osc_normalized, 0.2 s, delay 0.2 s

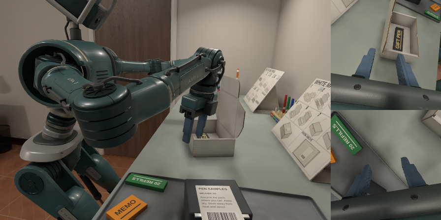R 421 -245 943, -12 10 -99, 68 73 -1, 56. L 597 216 1009, -1 -82 -57, -100 0 2, 40. Base. Camera 319 -783 1165, 4 96 -27, 100 -4 1

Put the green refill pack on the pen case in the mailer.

[-0.189, -0.079, -0.078, -0.003, 0.011, 0.186, -0.02, 0.000, 0.000, 0.000, 0.000, 0.000, 0.000, 0.28, 0.000, 0.000, 0.000]
